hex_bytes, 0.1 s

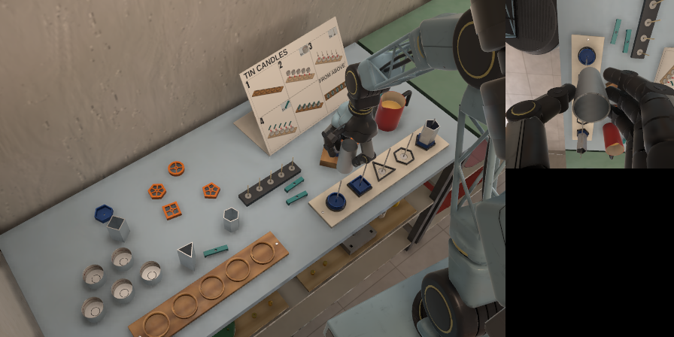R 263 1098 837, 0 100 0, -61 0 79, 42, tips 0 -32 176, 30 28 178, 0 33 178, -30 28 178. Base. Camera 1349, 0 81 58, 100 0 0

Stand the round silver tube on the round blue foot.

7F67E682B800800800D28800800800800800800800800800800800800800800800
